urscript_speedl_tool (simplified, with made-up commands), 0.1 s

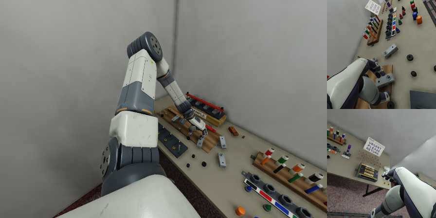R 464 179 -429, 0 100 0, 92 0 40, 96, tips 15 -12 123, 21 106 124, 4 106 125, -13 107 122, -28 104 102. L 199 526 442, 0 100 -1, -95 0 32, 41, tips 15 -19 124, 24 -74 125, 6 -77 125, -10 -40 66, -21 -39 59. Base. Head 67 36. Camera 612, 0 59 81, 100 0 0

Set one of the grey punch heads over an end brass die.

right: speedl(in_tool([0.000, 0.000, 0.000, 0.00, 0.00, 0.00]), a=5)
right: rq_move(0)
right: set_thumb([0.000, 0.000, 0.000])
right: set_index([0.000, 0.000, 0.000])
right: set_middle([0.000, 0.000, 0.000])
right: set_ring([0.000, 0.000, 0.000])
right: set_little([0.000, 0.000, 0.000])
left: speedl(in_tool([-0.068, -0.107, 0.059, -0.06, 0.02, 0.43]), a=5)
left: rq_move(165)
left: set_thumb([0.002, -0.059, -0.012])
left: set_index([0.000, 0.029, -0.012])
left: set_middle([0.000, 0.035, -0.012])
left: set_ring([0.000, 0.000, -0.022])
left: set_little([-0.008, 0.000, -0.012])
set_base([0.000, 0.000, 0.00])
set_head([0.00, 0.00])
